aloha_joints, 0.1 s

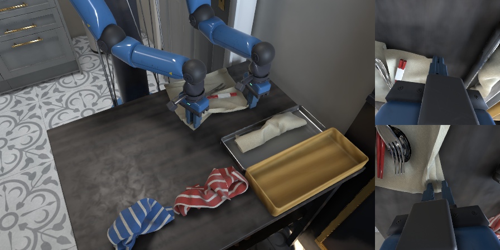R joints -32 23 72 0 -95 -79, 506 44 17, 1 0 -100, 94 34 1, 22. L joints 8 16 84 0 -100 82, 528 280 18, 0 0 -100, 100 0 0, 2. Torso joints 650. Base. Camera 1104 -284 790, -58 30 -76, 46 89 -1
[0.142, 0.272, 1.468, -0.001, -1.738, 1.433, 0.02, -0.551, 0.406, 1.264, -0.006, -1.664, -1.373, 0.23, 0.650, 0.000, 0.000, 0.000]

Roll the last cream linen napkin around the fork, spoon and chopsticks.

[0.142, 0.272, 1.468, -0.001, -1.738, 1.433, 0.05, -0.552, 0.404, 1.263, -0.006, -1.661, -1.371, 0.23, 0.650, 0.000, 0.000, 0.000]
